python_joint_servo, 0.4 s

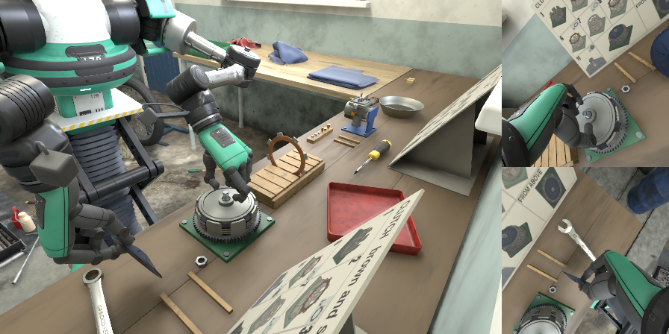R joints 79 49 -72 91 82 -87 132, 523 -135 115, 7 66 -74, -1 -75 -67, 0, tips 16 41 123, 16 54 124, 7 45 63, -10 43 56, -22 42 51. L joints 72 28 -75 100 33 -84 67, 520 74 78, 1 0 -100, -100 0 -1, 25, tips 16 -19 107, 16 -75 108, 6 -43 74, -10 -40 66, -21 -39 60. Torso joints 230. Base. Camera 858 -232 436, -56 63 -54, 75 67 0
right.servo_j([1.372, 0.861, -1.254, 1.583, 1.437, -1.523, 2.307])
right.gripper.move(0.000)
right.move_thumb(0.016, 0.041, 0.123)
right.move_index(0.016, 0.054, 0.124)
right.move_middle(0.007, 0.045, 0.063)
right.move_ring(-0.010, 0.043, 0.056)
right.move_little(-0.022, 0.042, 0.051)
left.servo_j([1.253, 0.483, -1.308, 1.751, 0.581, -1.473, 1.178])
left.gripper.move(0.025)
left.move_thumb(0.016, -0.019, 0.107)
left.move_index(0.016, -0.075, 0.108)
left.move_middle(0.006, -0.043, 0.074)
left.move_ring(-0.010, -0.040, 0.066)
left.move_little(-0.021, -0.039, 0.060)
torso.move(0.230)
base.move(0.000, 0.000, 0.000)

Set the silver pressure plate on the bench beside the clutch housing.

right.servo_j([1.371, 0.858, -1.254, 1.578, 1.439, -1.520, 2.306])
right.move_thumb(0.017, 0.048, 0.121)
right.move_index(0.018, 0.048, 0.122)
right.move_little(-0.021, 0.041, 0.051)
left.servo_j([1.218, 0.484, -1.319, 1.733, 0.549, -1.438, 1.184])
left.gripper.move(0.024)
left.move_thumb(0.016, -0.021, 0.107)
left.move_index(0.016, -0.072, 0.108)
left.move_little(-0.022, -0.039, 0.059)
